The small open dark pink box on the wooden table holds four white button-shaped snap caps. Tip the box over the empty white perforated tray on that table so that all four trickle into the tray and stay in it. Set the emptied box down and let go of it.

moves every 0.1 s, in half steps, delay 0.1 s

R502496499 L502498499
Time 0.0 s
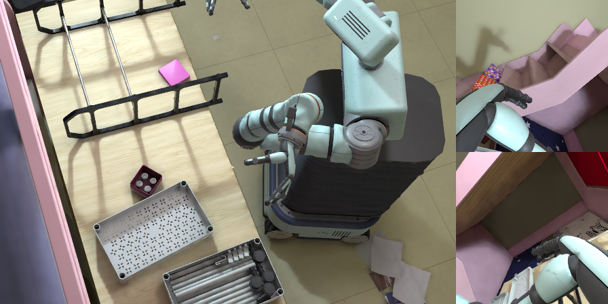C566 R538873522516511402402510485081t513490603i518589604m503590605e588924602 L552838382414512451449480584081t513510603i518411604m503411605e556897440

hold
L500496500501500504500
L496494501502500509500
R502498499 L489492504503500515500e501514496
L483490504501500521500e501518496
L478488507504500526500e502520492
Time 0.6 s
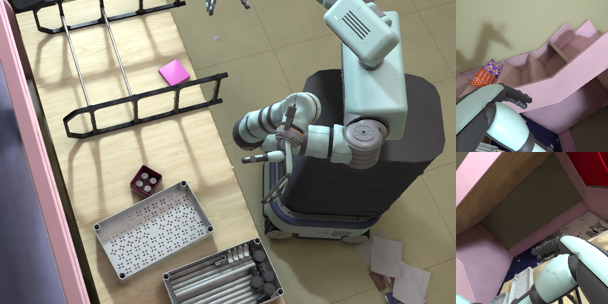C566 R538873522516511402402510485081t513490603i518589604m503590605e588924602 L550837382413505451451475584081t513510603i518411604m503411605e556898440

L473488512507502532500e502522490
L468488513508504537500e502526490
L463490516509506541500e503528488
L459492519512508544500e503530486
L452496522517510549500e503532486
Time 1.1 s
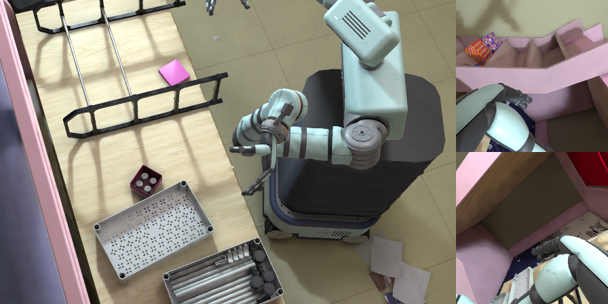C566 R538874522516511402402510485081t513490603i518589604m503590605e588924602 L540834386415479453466455582081t513510603i518411604m503411605e557903438

L447502525521512550500e506536485
L445510526525514551500e508538485
L442518529531516552500
L439530531537520554500
L437540532543522553500
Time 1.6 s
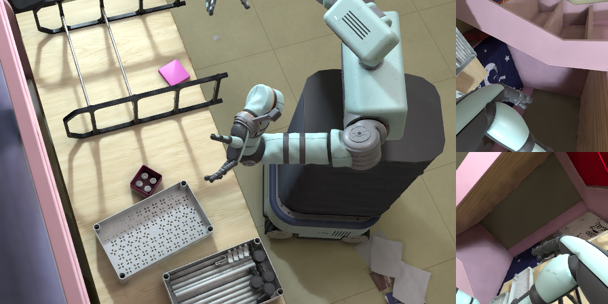C566 R538874522516511402402510485081t513490603i518589604m503590605e588924602 L524836394427450453504428569081t513510603i518411604m503411605e558912435

L433550533548522550500e512540482
L433562533553522545500e513540478
L435574534560520543500e515540481
L436584534565520540500e517538481
L438594535570518535500e519538482
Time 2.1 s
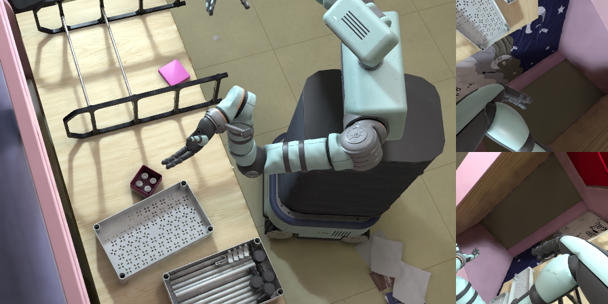C566 R538874522516511402402510485081t513490603i518589604m503590605e588924602 L506854404441447439550417524081t513510603i518411604m503411605e562923430

L442604536573514530500e520536484
L448610537575510524500e520536484
L456614537577508520500e520534484
L465618537578502516500e520532484
L471618536575498512500e520530484
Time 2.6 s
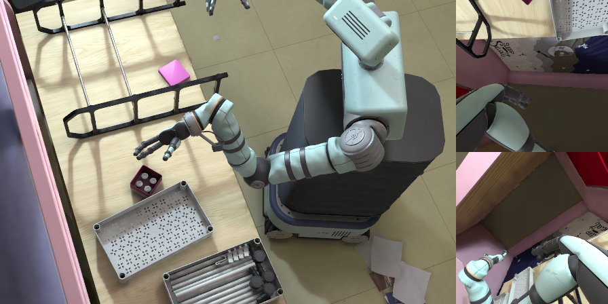C566 R538874522516511402402510485081t513490603i518589604m503590605e588924602 L491886414445484418570438465081t513510603i518411604m503411605e567933426

L479616536574494507500e520528486
L487612536573492505500e519526488
L494606536567488501500e519522488
L499596533562486498500e517520490
L503586530558486497500e516518492
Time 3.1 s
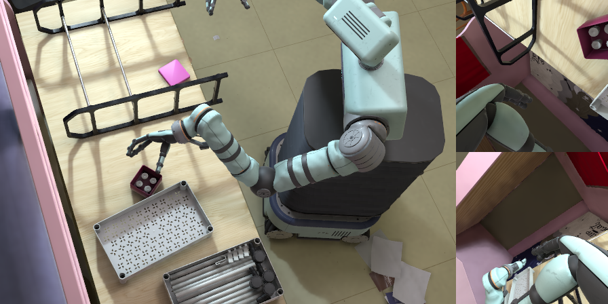C566 R538873522516511402402510485081t513490603i518589604m503590605e588924602 L486919424452537420578475442081t513510603i518411604m503410605e573941422

L506580526552484496500e516516493
L507568522544484496500e514512495
L508556518536486496500e510512494
L508544516530488495500e507508496
L507532512524490495500e504506499
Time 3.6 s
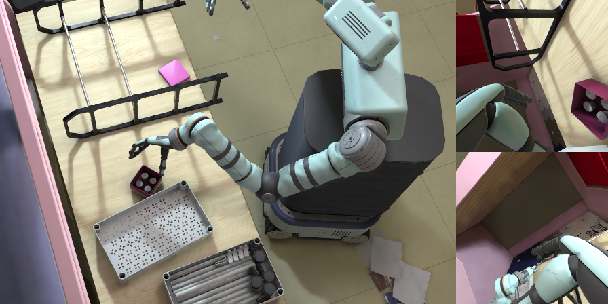C566 R538874522516511402402510485081t513490603i518589604m503590605e588924602 L488940431465569437585496448081t513510603i518411604m503410605e577946420

L506520508515492497500e504504501
L505510503508496500500e502502500
hold
hold
hold
hold
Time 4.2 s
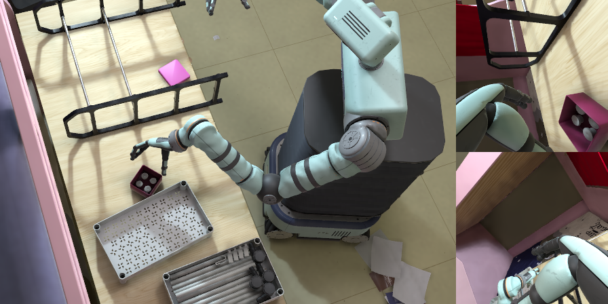C566 R538874522516511402402510485081t513490603i518589604m503590605e588924602 L489945433469576443588500452081t513510603i518411604m503410605e579947419

hold
L504494499
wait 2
L502498499
L501504494
L502514492
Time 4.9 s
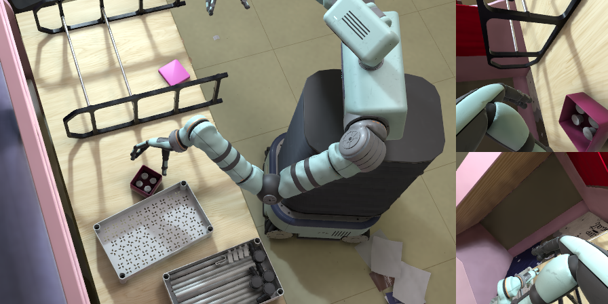C566 R538874522516511402402510485081t513490603i518589604m503590605e588924602 L489945433469576443588500452081t513510603i518411604m503410605e579947419

L501526488
L499534485500502498500
L499542485
L499546487e516516500
L498544489
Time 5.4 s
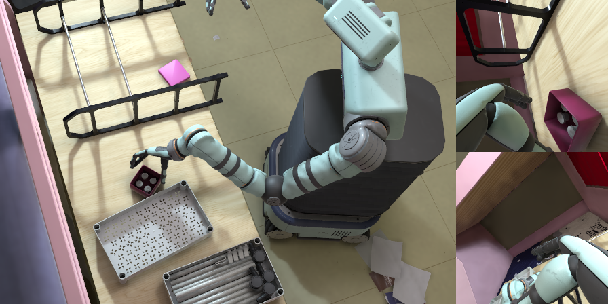C566 R538874522516511402402510485081t513490603i518589604m503590605e588924602 L488955430469576443587499451081t513510603i518411604m503410605e582951419

L498538489t500498501i500502501m500503500
L498530491t500495501i500505501m500505500
L499520496m500505500
L502508499t500494500i500506500m500505500
L502500499t500494500i500505500m500505500
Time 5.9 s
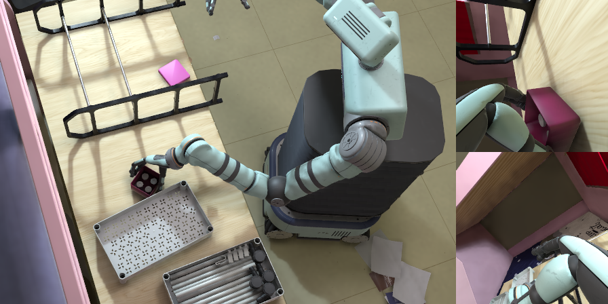C566 R538873522516511402402510485081t513490603i518589604m503590605e588924602 L487964428469576443587499451078t513506604i518416605m503415605e586954420

Lt500495500i500505500m500505500
Lt500494500i500505500m500505500
Lt500497500i500505500m500505500
Lt500499500i500499500m500505500
Lt500495501i500502501m500501500
Lt500489501i500505501m500501500
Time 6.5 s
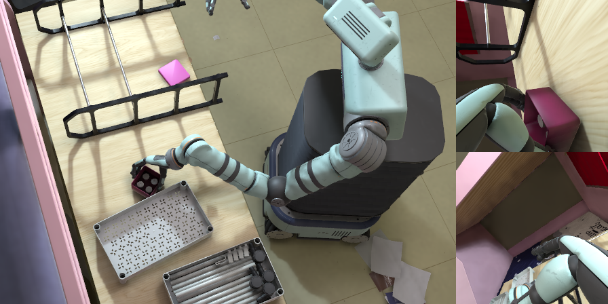C566 R538874522516511402402510485081t513490603i518589604m503590605e588924602 L487964428469576443587499451067t513501604i518422605m504422605e586954420

L502494499t500485501i500509501m500502500
L502480499m500504500
L502460499
L501432496500498500500t500488500e474474488
L501414494500492500500e464462485
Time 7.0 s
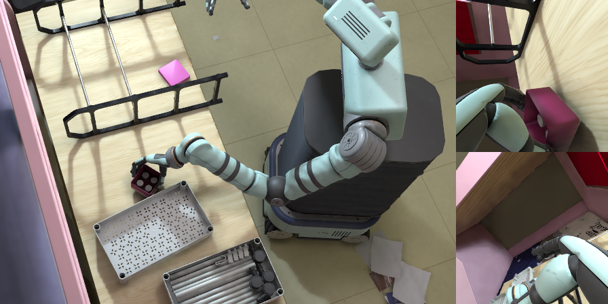C566 R538874522516511402402510485081t513490603i518589604m503590605e588924602 L487962428469576443587499451065t513499605i518421606m504421605e585953420

L501426488500480500500e464462496
L498444481500468500500e466466504
L497462477500464502500e471470510
L498476473500462502500e475474511
L499482471500462500500e477474509
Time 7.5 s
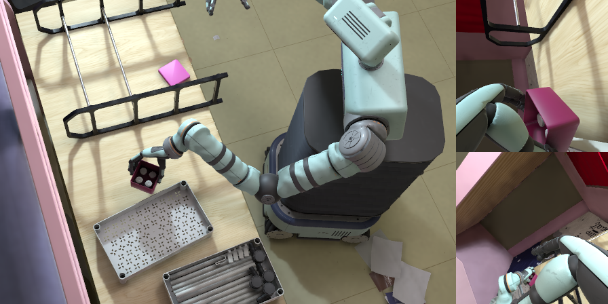C566 R538874522516511402402510485081t513490603i518589604m503590605e588924602 L487944424481576438596500471065t513499604i518421606m504421605e576944418

L500486467500464500500e478474507
L498488463502464500500e480474506
L497492458506464499500e480472506
L498494456513468499500e481472502
L500492457521472499500e482472496
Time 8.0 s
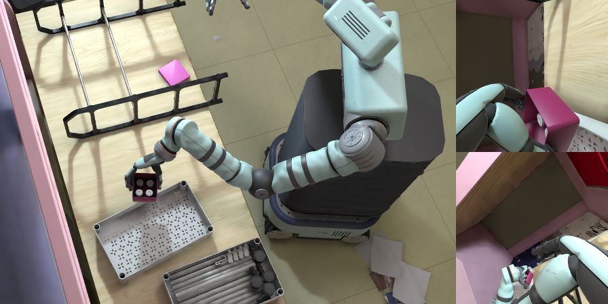C566 R538874522516511402402510485081t513490603i518589604m503590605e588924602 L487941414504578437600500506065t513499604i518421606m504421605e570937419

L500492455527474500500
L501494453529476501500
L501494451530480503500
L502494449530482503500
L503492443530484505500
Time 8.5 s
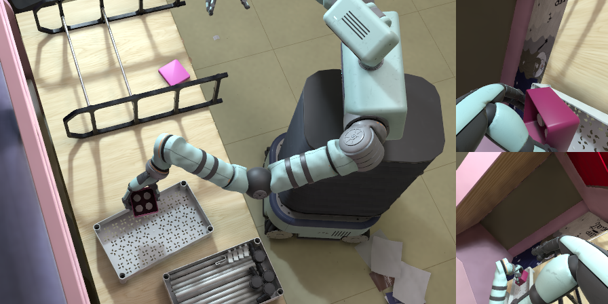C566 R538874522516511402402510485081t513490603i518589604m503590605e588924602 L486941402517591461595495529065t513499604i518421606m504421605e567931416

L502492439526486504500e496478472
L503494445518490502500
L504494458510496502500
L503494478
hold
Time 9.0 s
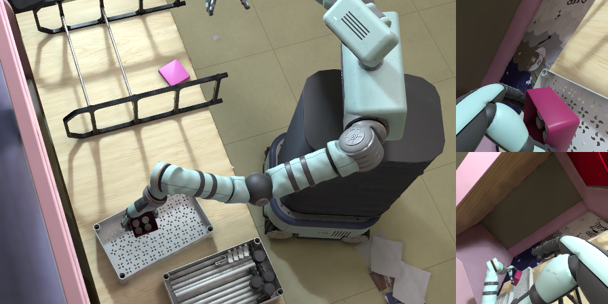C566 R538874522516511402402510485081t513490603i518589604m503590605e588924602 L486940389518597482592490538065t513499604i518421606m504421605e566926410

hold
hold
hold
hold
L502496499508496502500
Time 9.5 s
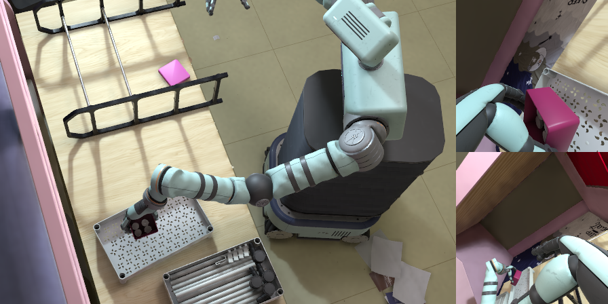C566 R538874522516511402402510485081t513490603i518589604m503590605e588924602 L486940387518597483592490538065t513499604i518421606m504421605e567926410

L503496497518492504500e492492515
L503496495527488506500
L505498495537486509500e492492515
L506498491542486512500
L506498491544484514500e494496515
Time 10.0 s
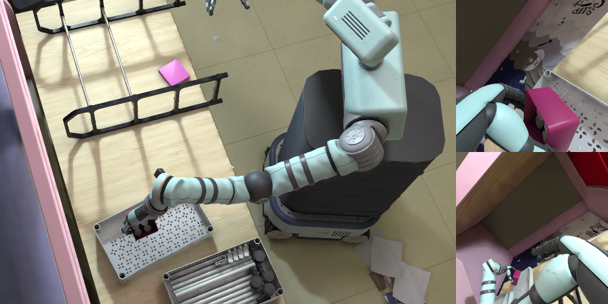C566 R538874522516511402402510485081t513490603i518589604m503590605e588924602 L486940387513599504589486543065t513499604i518421606m504421605e565925412

L507498489545484517500t501488500i499508500e493496521
L509500490545484519500e496498516
L509500490545486519500e497498514
L509500490544488521500e492494517
L506502491542488520500e492492517
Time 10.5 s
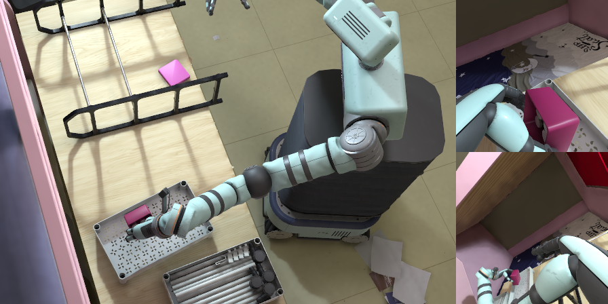C566 R538873522516511402402510485081t513490603i518589604m503590605e588924602 L487941386494588547585480548065t513499604i517422605m503421605e565925416

L506502491541488520500e492486515
L508502492537490519500e491482512
L507502496535494518500e492486506
L505502495531496518500
L505500495527496517500e497488497
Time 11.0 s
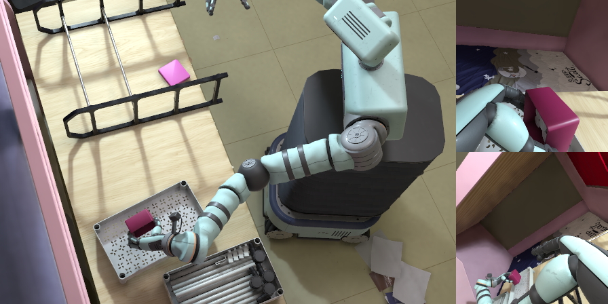C566 R538873522516511402402510485081t513490603i518589604m503590605e588924602 L487941384474561575585478548065t513499604i517422605m503421605e563922420

L505500497523496514500e494480499
L504498499522496513500
L504498499522498513500e498492491
L504500499522500513500
L502500499520500513500e497488487
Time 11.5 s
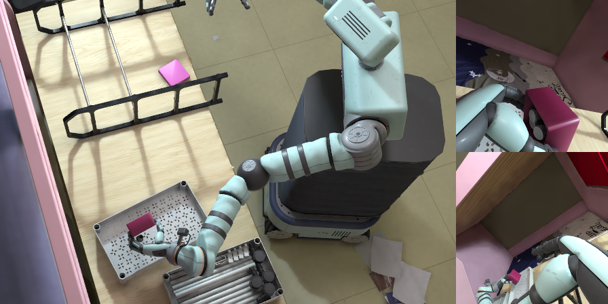C566 R538873522516511402402510485081t513490603i518589604m503590605e588924602 L488941384464537586587479546065t513499604i517422605m503421605e562920419

L502500499520498511500
L504498501522500511500e502492484
L504498501520500513500
L504500499518500512500
L504500501514500509500
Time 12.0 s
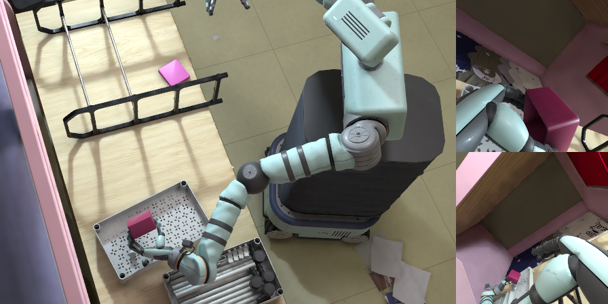C566 R538873522516511402402510485081t513490603i518589604m503590605e588924602 L487941384461515591589481542065t513499604i517422605m503421605e562918415

L502498500507500504500
hold
L504496501
hold
hold
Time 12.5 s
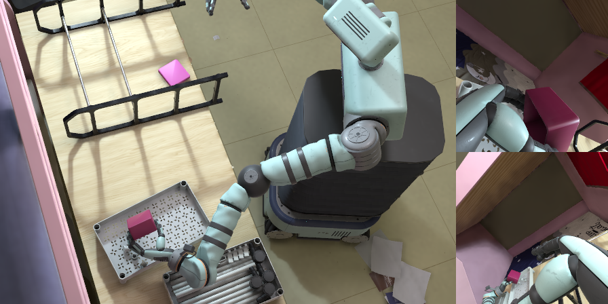C566 R538873522516511402402510485081t513490603i518589604m503590605e588924602 L487942384460507591590482540065t513499604i517422605m503421605e562919414

hold
hold
hold
L504496501501500502500
hold
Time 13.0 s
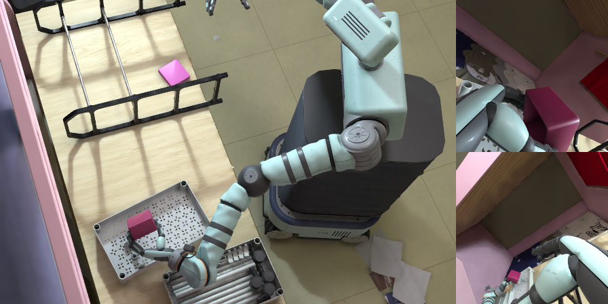C566 R538873522516511402402510485081t513490603i518589604m503590605e588924602 L487942384460507591590482540065t513499604i517422605m503421605e562919414

L502496500500500500500
hold
hold
L504492501494502501500
L503488503485506503500
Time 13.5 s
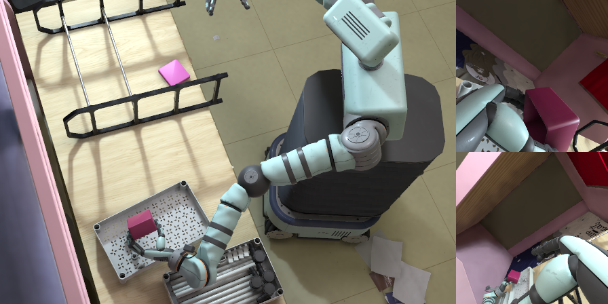C566 R538873522516511402402510485081t513490603i518589604m503590605e588924602 L487942384460506591590482540065t513499604i517422605m503421605e562919414

L501484504472510506500
L500482508461512507500t499488501i500508501
L501482515457514506500
L501482521455516508500
L502484527453516507500
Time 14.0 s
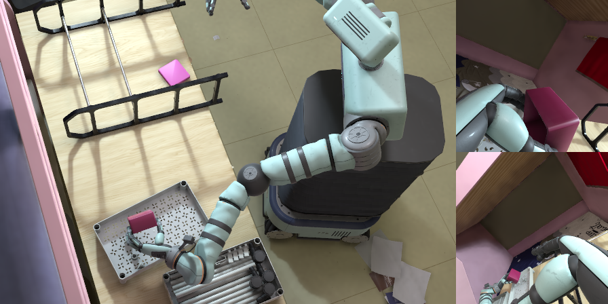C566 R538873522516511402402510485081t513490603i518589604m503590605e588924602 L487939385468531590594497534065t512499605i517422605m503421605e562917415

L500486533453516507500
L499488539455518510500
L500490543455518510500
L501492548453516507500t502488500
L501494549453516507500
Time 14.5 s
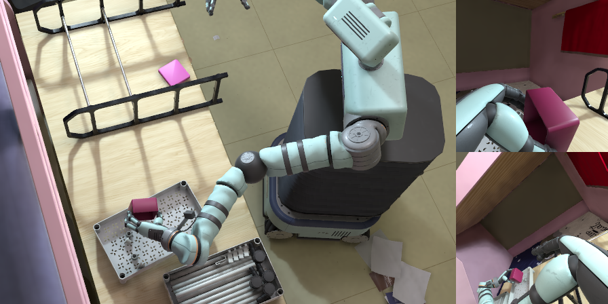C566 R538874522516511402402510485081t513490603i518589604m503590605e588924602 L487938394477566572597516516065t512499605i517422605m503421605e560918425

L500494553455516508500
L499496555455516508500
L500498553453516507500
L502500554453516507500
L502500554453518507500e517520549
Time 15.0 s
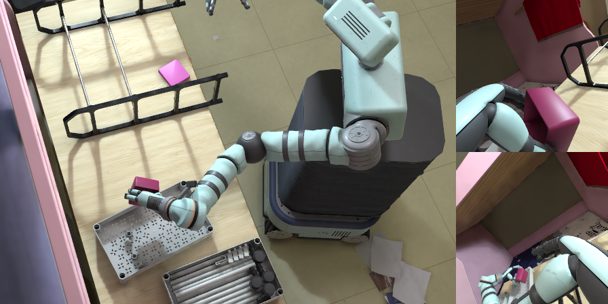C566 R538874522516511402402510485081t513490603i518589604m503590605e588924602 L486938408480590538596525491065t513499604i517422605m503421605e561921441

L500500551453518507500e524534537
L501500548455516508500e527542525
L502504546455516508500e529546517
L502506544455516508500e531546509
L501508539455516508500e531546501
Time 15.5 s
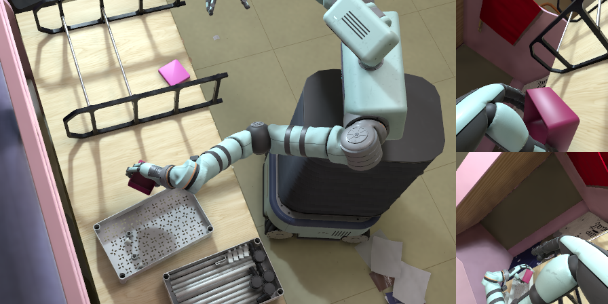C566 R538874522516511402402510485081t513490603i518589604m503590605e588924602 L486939421476597498591522465065t513499604i517422605m503421605e568931452

L502512535455516508500e530546495
L503518531453518507500e531546489
L502528527453518509500e533548481
L503542523457516508500e537548476
L503562515470512505500t499488500e537548466
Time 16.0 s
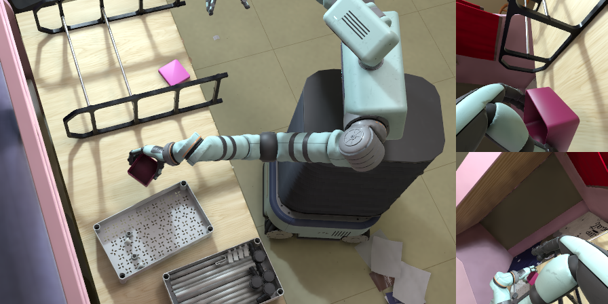C566 R538873522516511402402510485081t513490603i518589604m503590605e588924602 L485944429466585460583507444065t513499604i517422605m503421605e578944450

L503574507483506504500e535544455
L504566501491502502500e526532459
L503548497498502500500e515518471
L503530497e508510483
L502518499
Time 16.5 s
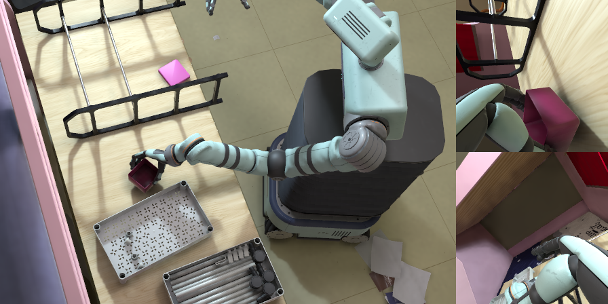C566 R538874522516511402402510485081t513490603i518589604m503590605e588924602 L485961431461576448579499439065t512499604i517422605m503421605e586955441

L502508499
hold
hold
L502498499t501491501i500506501m500503500
Lt500497500i500502500m500501500
Lt500501500i500499500m500499500
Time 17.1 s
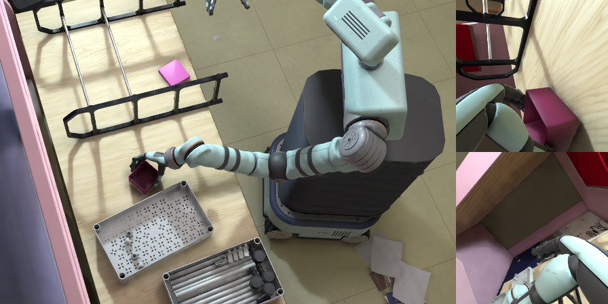C566 R538873522516511402402510485081t513490603i518589604m503590605e588924602 L486964431461576449579499439065t512499604i518422605m503421605e587956440

L500494500t500501500m500498500
L502484500t500502500i500498500m500498500
L504474501t500502500i500497500m500497500
L507460504t500506500i500494500m500494500
L509448506t500509499i500492499m500492500
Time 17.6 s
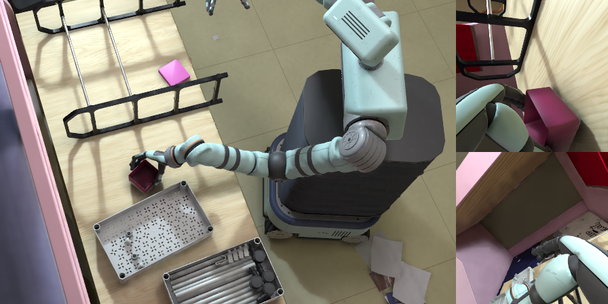C566 R538874522516511402402510485081t513490603i518589604m503590605e588924602 L486962432461576449579499439071t512502604i518419605m503419605e587955440

L510434509
L510426511e475480494
L510430511e475478492
L510442509e479480495
L509456506
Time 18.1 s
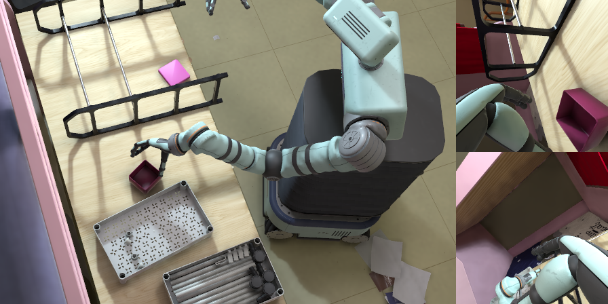C566 R538874522516511402402510485081t513490603i518589604m503590605e588924602 L488945435461576449579499439081t512511603i518411604m503411605e582951439

L507470506
hold
L502494499
hold
hold
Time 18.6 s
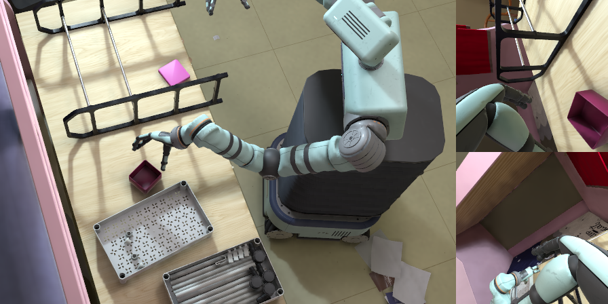C566 R538874522516511402402510485081t513490603i518589604m503590605e588924602 L489938436461576449579499439081t512511603i518411604m503411605e579949439

hold
hold
hold
hold
hold
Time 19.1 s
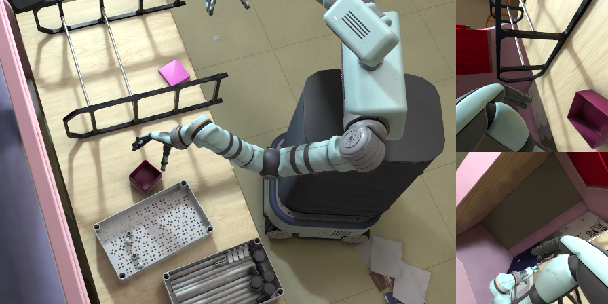C566 R538874522516511402402510485081t513490603i518589604m503590605e588924602 L489938436461576449579499439081t512511603i518411604m503411605e579949439

hold
hold
hold
hold
hold
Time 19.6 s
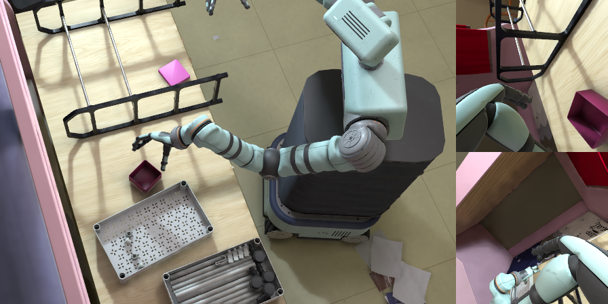C566 R538874522516511402402510485081t513490603i518589604m503590605e588924602 L489938436461576449579499439081t512511603i518411604m503411605e579949439

done
